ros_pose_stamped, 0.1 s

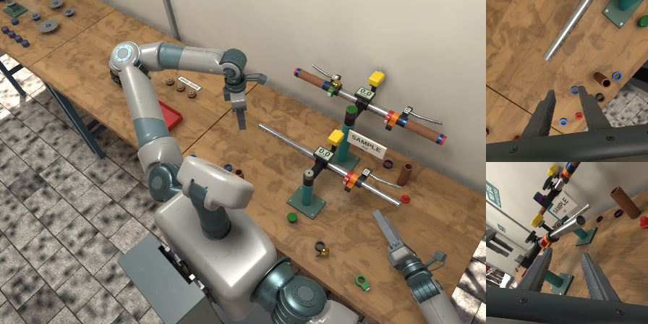R 509 -207 148, 46 88 -14, 41 -35 -84, 55. L 429 344 258, 0 0 -100, -61 -79 0, 44. Base. Camera -110 -372 1279, 34 47 -82, 73 -68 -9
right_pose: {position: {x: 0.5086, y: -0.2066, z: 0.1483}, orientation: {x: -0.753, y: -0.025, z: -0.327, w: 0.570}}
right_gripper: {position: 0.0551}
left_pose: {position: {x: 0.4289, y: 0.3444, z: 0.2582}, orientation: {x: -0.946, y: 0.323, z: -0.002, w: 0.000}}
left_gripper: {position: 0.0439}
base: {forward: 0.0000, left: 0.0000, turn_left: 0.000}

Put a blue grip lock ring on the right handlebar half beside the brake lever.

right_pose: {position: {x: 0.5015, y: -0.2334, z: 0.1407}, orientation: {x: -0.783, y: -0.100, z: -0.349, w: 0.505}}
left_pose: {position: {x: 0.4289, y: 0.3446, z: 0.2582}, orientation: {x: -0.946, y: 0.323, z: -0.002, w: 0.000}}
